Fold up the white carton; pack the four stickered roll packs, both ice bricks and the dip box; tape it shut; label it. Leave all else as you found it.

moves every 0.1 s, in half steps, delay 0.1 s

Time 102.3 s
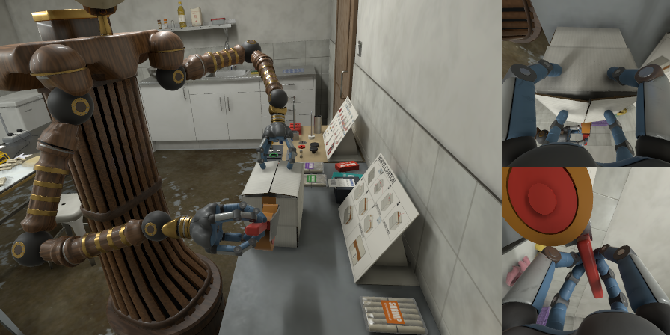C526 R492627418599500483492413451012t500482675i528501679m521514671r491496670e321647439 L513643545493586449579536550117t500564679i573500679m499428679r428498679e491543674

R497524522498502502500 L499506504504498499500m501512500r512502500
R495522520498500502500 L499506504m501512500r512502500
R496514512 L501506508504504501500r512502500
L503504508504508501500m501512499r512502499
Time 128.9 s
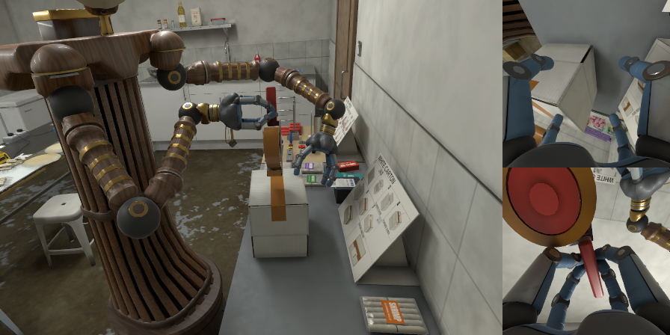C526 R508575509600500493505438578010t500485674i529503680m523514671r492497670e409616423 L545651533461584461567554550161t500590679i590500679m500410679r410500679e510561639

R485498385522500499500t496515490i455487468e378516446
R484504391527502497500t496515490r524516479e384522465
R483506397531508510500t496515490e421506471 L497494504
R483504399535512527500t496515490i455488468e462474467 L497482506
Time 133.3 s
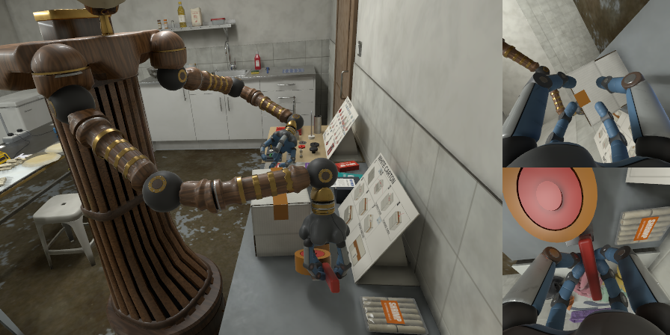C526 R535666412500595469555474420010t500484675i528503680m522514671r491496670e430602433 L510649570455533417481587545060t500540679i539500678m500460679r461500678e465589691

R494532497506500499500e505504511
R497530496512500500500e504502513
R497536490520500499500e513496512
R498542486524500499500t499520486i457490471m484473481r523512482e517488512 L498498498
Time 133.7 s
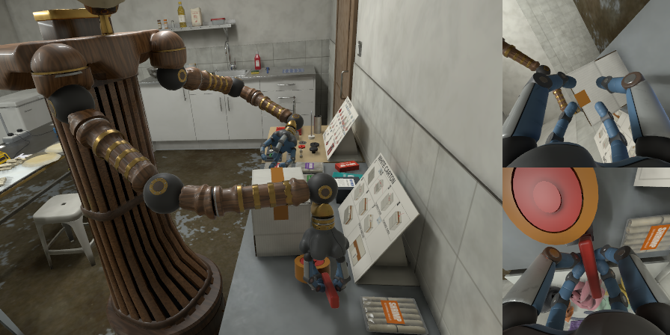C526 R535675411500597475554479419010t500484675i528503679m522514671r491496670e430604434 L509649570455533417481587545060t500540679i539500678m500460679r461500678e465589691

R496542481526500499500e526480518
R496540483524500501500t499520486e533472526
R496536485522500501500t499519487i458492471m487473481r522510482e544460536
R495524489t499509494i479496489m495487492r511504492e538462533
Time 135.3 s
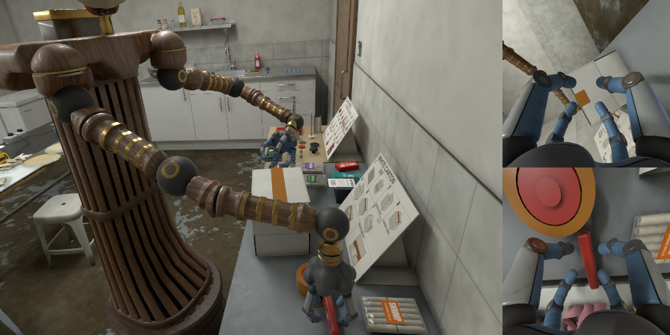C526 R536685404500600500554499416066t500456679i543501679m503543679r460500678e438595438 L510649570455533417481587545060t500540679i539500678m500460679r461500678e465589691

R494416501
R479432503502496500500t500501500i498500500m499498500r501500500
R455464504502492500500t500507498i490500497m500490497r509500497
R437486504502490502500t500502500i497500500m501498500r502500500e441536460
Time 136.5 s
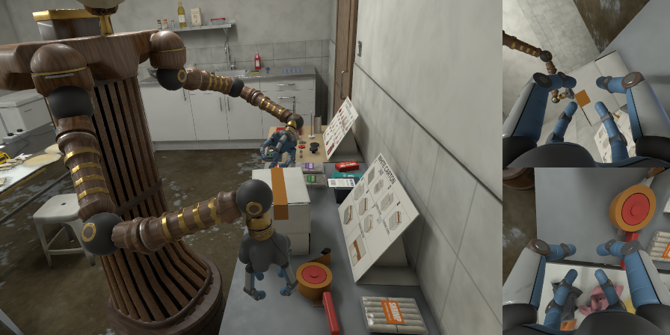C526 R495661407510599512575500434060t500460679i540500678m500540679r460500679e389622415 L510649570455533417481587545060t500540679i539500678m500460679r461500678e465589691

R382482509524478485500e403552518
R382482507522480483500e408548524
R382482507523480481500
R384484509521478481500
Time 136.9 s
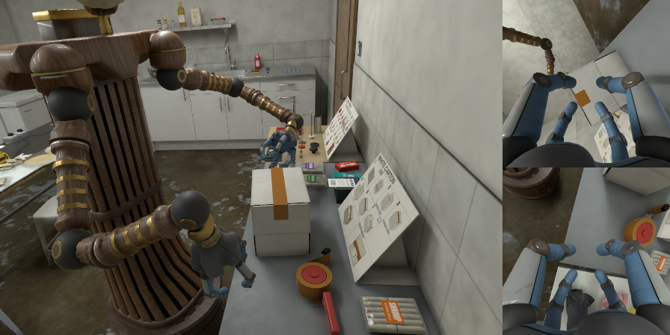C526 R469656409521593529584498446060t500460679i540500678m500540679r460500679e365635419 L510649570455533417481587545060t500540679i539500678m500460679r461500678e465589691

R388484508518480482500e425530531
R392484506518482482500e417514519
R394484506519482480500e413506515
R406486506516484482500e422502514
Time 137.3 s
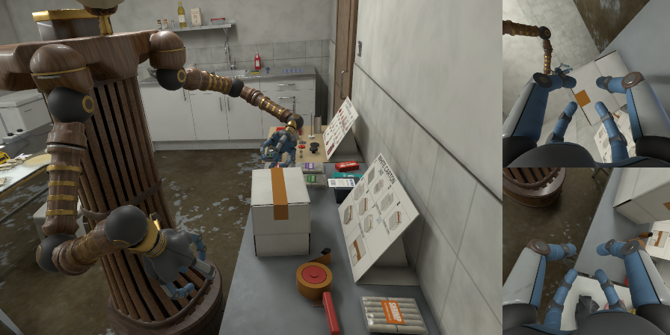C526 R445652412530584544590490458060t500460679i540500678m500540679r460500679e346643428 L510649570455533417481587545060t500540679i539500678m500460679r461500678e465589691

R445492503511490491500e457496504
R484498502e491494495
hold
R500500500
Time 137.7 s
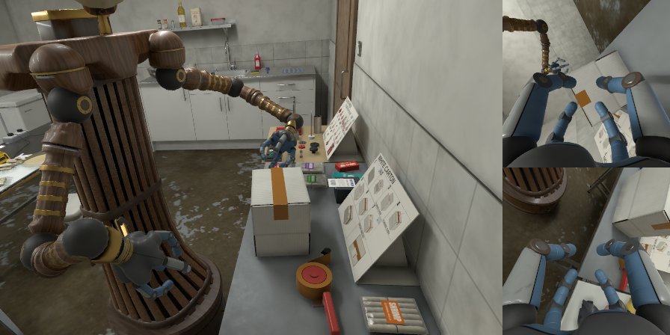C526 R432650413534578552592485463060t500460679i540500678m500540679r460500679e335644430 L509648570455533417481587545060t500540679i539500678m500460679r461500678e465589691

hold
hold
L496498501
hold
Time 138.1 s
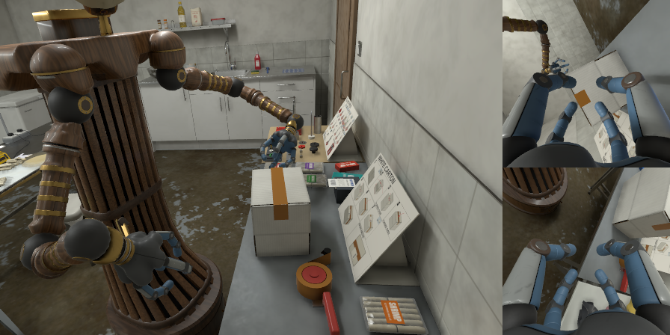C526 R432650413533578553592486464060t500460679i540500678m500540679r460500679e335644430 L510649570455533417481587545060t500540679i539500678m500460679r461500678e465589691

L498498502
hold
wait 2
B504500505
B514499519
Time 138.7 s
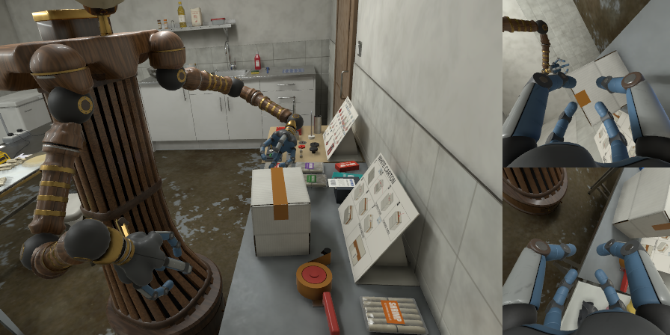C526 R432650413533578553592486464060t500460679i540500678m500540679r460500679e335644430 L509648570455533417481587545060t500540679i539500678m500460679r461500678e465589691

B526499536
B535500550
B542501559
B544500561
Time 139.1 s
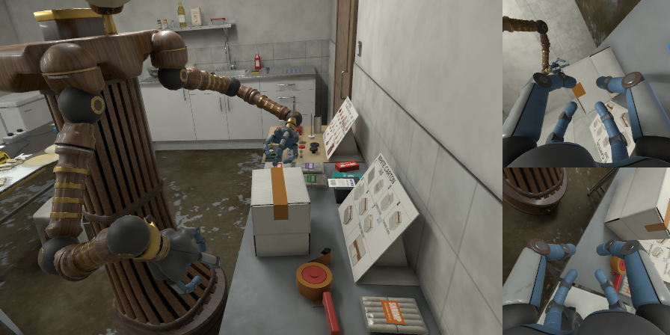C526 R455650416528578556595485473060t500460679i540500678m500540679r460500679e357644423 L516648581464534413477587543060t500540679i539500678m500460679r461500678e461589696

B540500557
B532500547
B522500532
R492496501500500498500 B509500515
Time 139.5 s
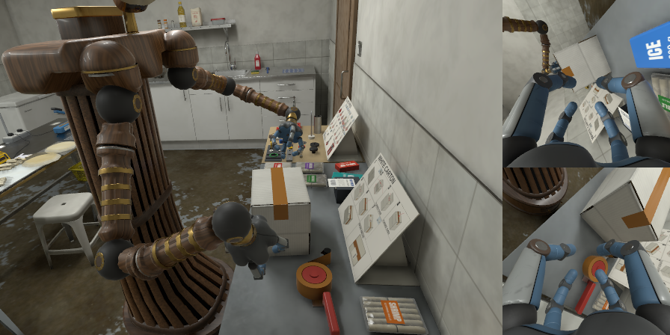C526 R495650427517578560599486490060t500460679i540500678m500540679r460500679e396644417 L527649600479533408469587539060t500540679i539500678m500460679r461500678e451589704

hold
hold
hold
hold
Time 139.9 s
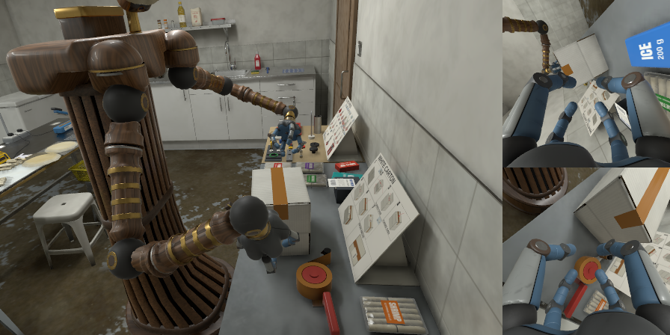C526 R499649430516578560599485493060t500460679i540500678m500540679r460500679e402644418 L526648604481533408469587538060t500540679i539500678m500460679r461500678e449589706

hold
hold
hold
hold
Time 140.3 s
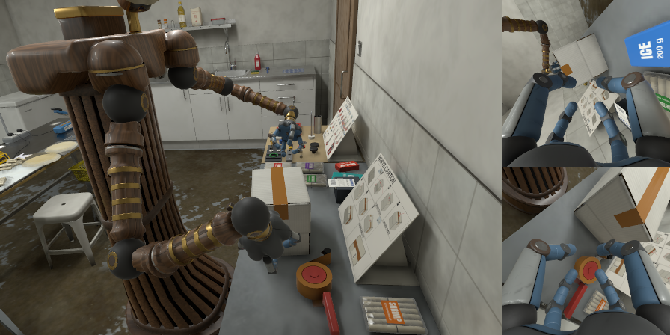C526 R500650430516578561599486493060t500460679i540500678m500540679r460500679e402644418 L527649604481533408468587538060t500540679i539500678m500460679r461500678e449589705

hold
hold
R498490500e502490498 L498490500e504492499
R498474500e502474498 L498474500e504476499
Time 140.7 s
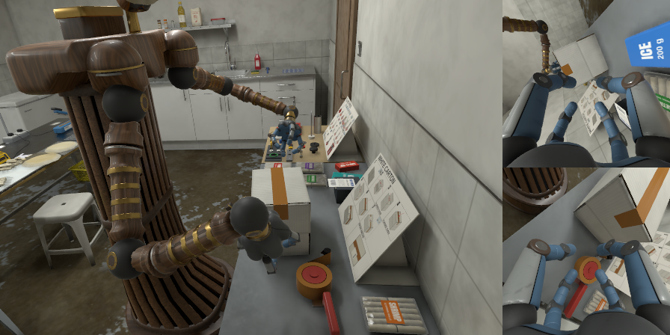C526 R500650430516578561599486493060t500460679i540500678m500540679r460500679e402644418 L527648604481533408469587538060t500540679i539500678m500460679r461500678e449589706

R498460500e502460498 L498458500e504464499
R498452500e504456497 L498452500e502458498
R498452500e504456497 L498452500e502458500
R498458500e502458498 L498458500e504460499
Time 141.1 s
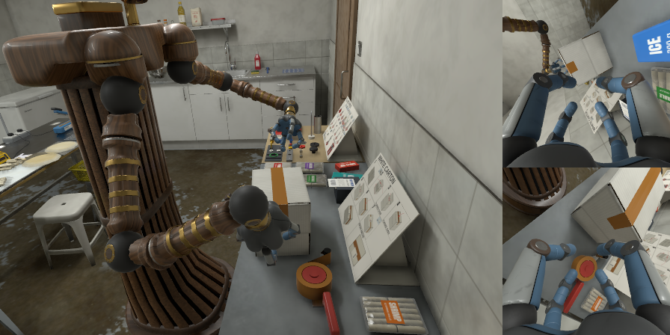C526 R500642430516578561599486493060t500460679i540500678m500540679r460500679e402636417 L527640604481533408469587538060t500540679i539500678m500460679r461500678e449581706

R498472498e500464502 L498470498e506466497
R498488498e500482502
hold
L498498500
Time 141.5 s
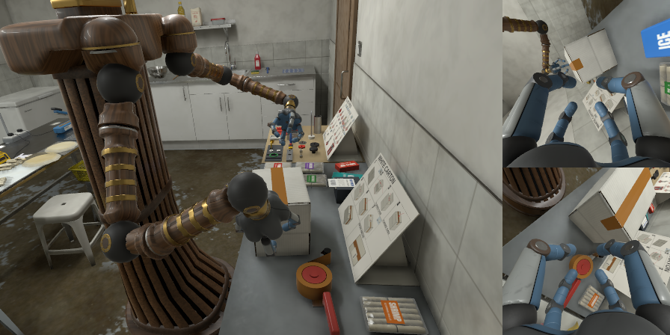C526 R500636430516578561599486493060t500460679i540500678m500540679r460500679e402629418 L527634603481534408469587538060t500540679i539500678m500460679r461500678e449574705

hold
hold
R496520516514494488500e478508513 L482520469495498507500e494542485
R496542530527488475500e458518525 L468542437490496517500e486580472
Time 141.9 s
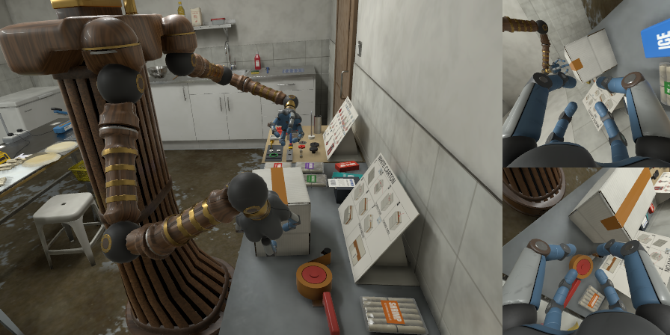C526 R500636430516578561599486493060t500460679i540500678m500540679r460500679e402629417 L527634604481533408469587538060t500540679i539500678m500460679r461500678e449575706

R498548532532486470500e461524535 L462550424489496519500
R498548530532486470500e480532548 L463548429489496519500
R498548532532486470500e496536558 L463548429489494519500
R499548536530486472500e505532557 L465550429489494519500
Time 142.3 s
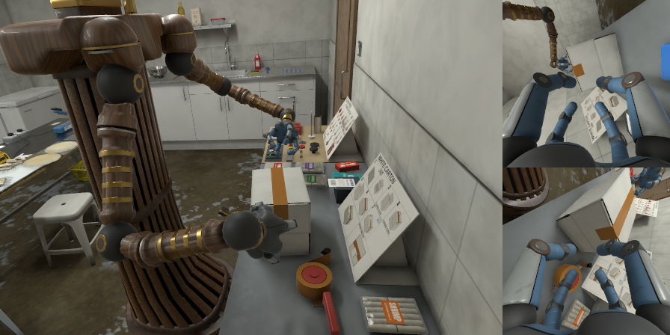C526 R500645437523558578594467497060t500460679i540500678m500540679r460500679e394635426 L520644588480523405456585530060t500540679i539500678m500460679r461500678e447590700

R499548536530486472500e510526550 L463548431489496519500e482576455
R500550534530486472500e515520538 L463548431489496519500e471588448
R500548534530486472500e518514529 L463548429489494519500e476574450
R502548534530486472500 L465550429489496519500e488560454
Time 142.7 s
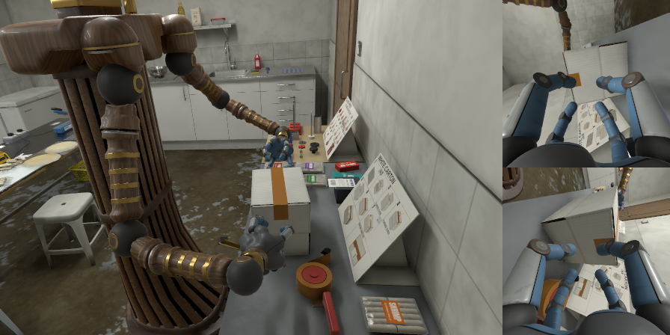C526 R501655446524532592585447497060t500460679i540500678m500540679r460500679e396641437 L512655572481511402442579520060t500540679i539500678m500460679r461500678e443607690

R501550536530486472500 L465548429490496517500e492554453
R500548542528488473500e527498497 L469546429492496515500e492548453
R502538549518492484500e512498498 L478534435497498510500e501538460
R499526550507496493500e502506514 L487522444499498504500e510526469
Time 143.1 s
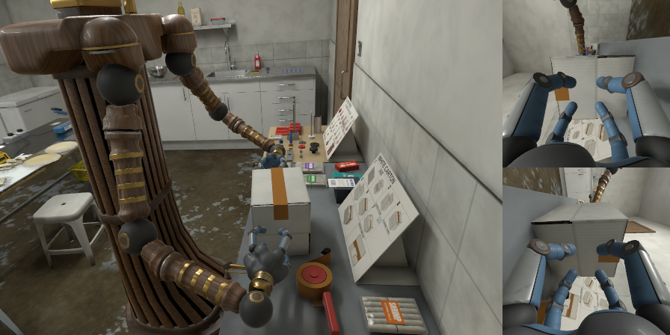C526 R501665455518504598572431490060t500460679i540500678m500540679r460500679e402642440 L505666556483501401432572512060t500540679i539500678m500460679r461500678e440619679

R498512544e499510526 L493510459
R498502534e497510526 L498502471
R489498521e491510521 L508498485e508510485
R480498514 L519498496e504514482
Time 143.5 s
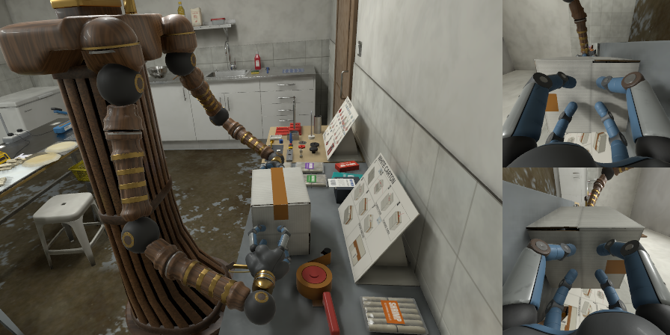C526 R501669464516500599569429489060t500460679i540500678m500540679r460500679e402644445 L504669546484500401430571511060t500540679i539500678m500460679r461500678e442624674

R477500509 L522498499e505514480
R478498511 L517498496e507512481
R488498513 L509498493e506510487
R496496514 L501498490
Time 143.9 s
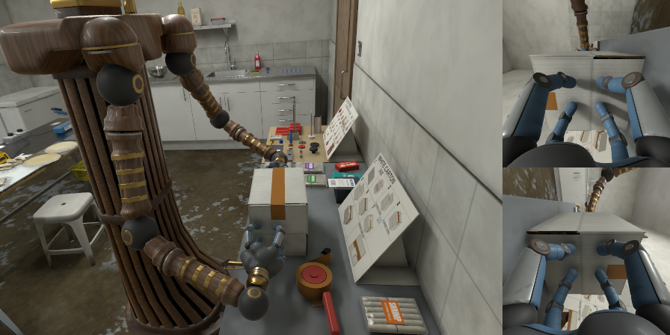C526 R497669467516500599570429489060t500460679i540500678m500540679r460500679e399647451 L508669545484500401430571511060t500540679i539500678m500460679r461500678e442626670

R499488510 L495490489
R501476508502500502500t500501500i500500501 L493476491
R501462508503500506500 L493460493501502506500r500499501
R501450508502502512500t500502500 L493448493502504512500
